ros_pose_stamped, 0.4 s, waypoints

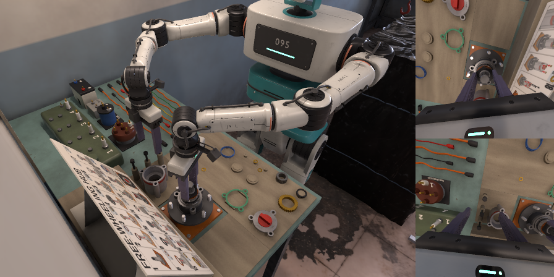R 531 -237 944, 0 0 -100, 5 100 0, 85. L 573 -8 929, 0 0 -100, 96 29 0, 45. Base. Camera 919 358 1602, -56 -47 -68, -65 76 1
right_pose: {position: {x: 0.5315, y: -0.2371, z: 0.9439}, orientation: {x: -0.026, y: -1.000, z: 0.002, w: 0.001}}
right_gripper: {position: 0.0849}
left_pose: {position: {x: 0.5731, y: -0.0079, z: 0.9294}, orientation: {x: -0.597, y: -0.802, z: 0.001, w: 0.000}}
left_gripper: {position: 0.0452}
base: {forward: 0.0000, left: 0.0000, turn_left: 0.000}

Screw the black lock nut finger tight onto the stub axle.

right_pose: {position: {x: 0.5310, y: -0.2364, z: 0.9430}, orientation: {x: -0.026, y: -1.000, z: 0.002, w: 0.001}}
left_pose: {position: {x: 0.5732, y: -0.0057, z: 0.9294}, orientation: {x: -0.878, y: -0.478, z: 0.001, w: 0.000}}
left_gripper: {position: 0.0372}
base: {forward: -0.0001, left: 0.0000, turn_left: 0.000}
